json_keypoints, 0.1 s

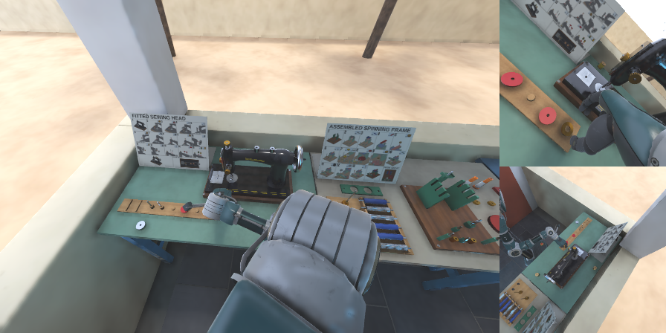R 406 -303 79, 0 0 -100, 61 -80 0, 50, tips 15 15 124, 23 80 126, 7 80 126, -10 40 67, -21 39 60. Base. Head -57 50. Camera 93 -68 796, 35 -53 -77, -84 -55 0
{"arm": {"points": [406.2, -303.6, 199.5, 384.4, -275.4, 79.6, 427.0, -331.4, 79.3], "thumb": [15.3, 14.5, 124.4], "index": [23.2, 79.9, 125.6], "middle": [6.5, 79.8, 125.5], "ring": [-10.2, 40.2, 66.7], "little": [-21.2, 39.1, 59.8]}, "base": [0.0, 0.0, 0.000], "head": [-0.990, 0.875]}

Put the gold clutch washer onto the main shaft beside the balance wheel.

{"arm": {"points": [406.6, -300.0, 201.0, 388.5, -270.2, 81.2, 423.4, -329.0, 80.8], "thumb": [15.3, 13.6, 124.4], "index": [23.2, 78.9, 125.6], "middle": [6.5, 77.8, 125.5], "ring": [-10.3, 40.3, 66.4], "little": [-21.2, 39.1, 58.8]}, "base": [0.1, 0.0, 0.000]}
